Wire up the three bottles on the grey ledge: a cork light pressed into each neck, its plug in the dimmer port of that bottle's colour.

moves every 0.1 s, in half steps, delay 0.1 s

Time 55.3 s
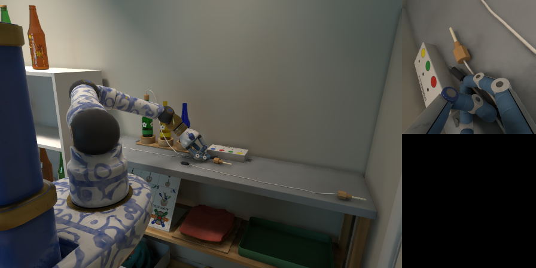C517 R512605508571569484433573515012t500528602i504496640m492497642e402537476

Ri472500479m516499490
hold
hold
hold
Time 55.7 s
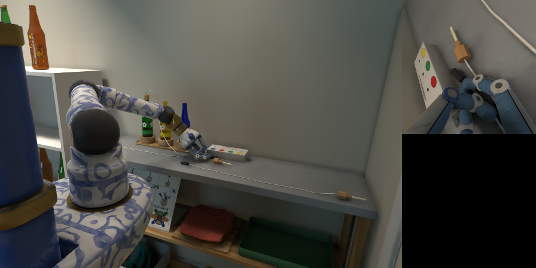C517 R512605508571569484433573515012t500528602i501497639m490498642e402537476

Ri496502499
Ri494503498m518498489
R500498500i491504497
R498486501i487504493m516497488
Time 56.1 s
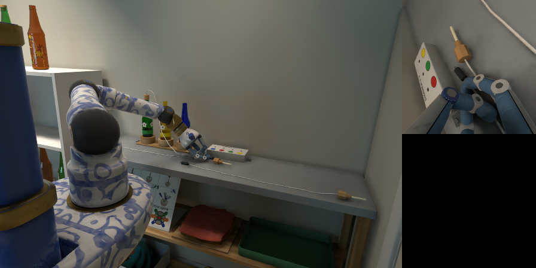C517 R512605508571569484433573515010t500528602i503499641m492500642e402537476

R497474504504502500500i483504491e493490495
R498466505518508500500i480503488e492484493
R504464507532514501500i478502485
R508468507541518501500i483500489m517496488
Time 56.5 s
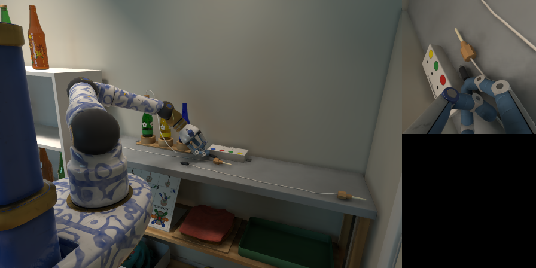C517 R512600509571570487434571524010t500528602i501500640m491501642e401535475

R512474505547520502500i492499495
R512480505545520503500i495499497
R510488502529512503500i496499498
R504496500510504502500i496499498
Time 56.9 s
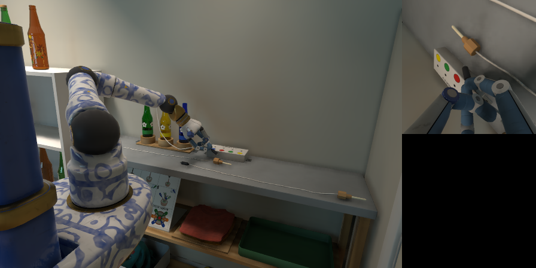C517 R515595510568573500438558553010t500528602i502500640m491501641e402526474

hold
hold
hold
hold
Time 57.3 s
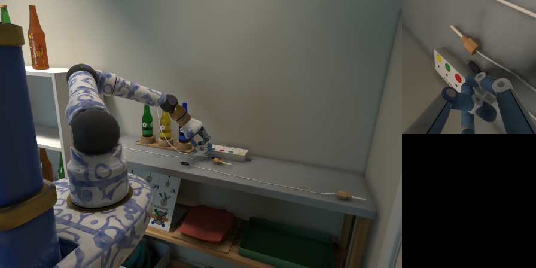C517 R515595510568573501438557555010t500528602i506499642m495499638e402524473

hold
Ri512512504m488510508
Rm486511508
Ri510510504
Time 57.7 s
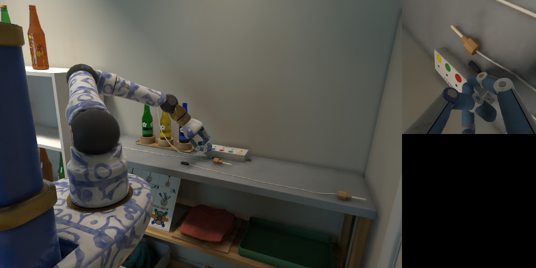C517 R515595510568573501438557554015t500528602i510504644m493503641e402524473

hold
Ri502501501
Rm499501501
hold
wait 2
